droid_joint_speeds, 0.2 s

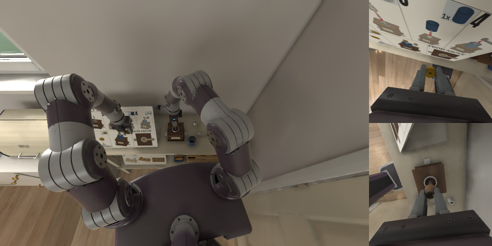R joints -20 36 37 75 0 31 121, 467 -43 967, 1 0 -100, 98 -19 1, 21. L joints 7 27 32 95 0 27 167, 434 233 1005, -1 0 -100, -11 -99 0, 25. Torso joints 841. Camera 10 -12 1701, 51 -10 -85, -20 -98 0

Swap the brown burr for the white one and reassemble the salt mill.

[0.21, -0.34, -0.04, 0.21, 0.01, 0.18, -0.22, 1.00, -0.01, 0.00, 0.00, -0.01, 0.00, 0.01, 0.01, 1.00, 0.000]
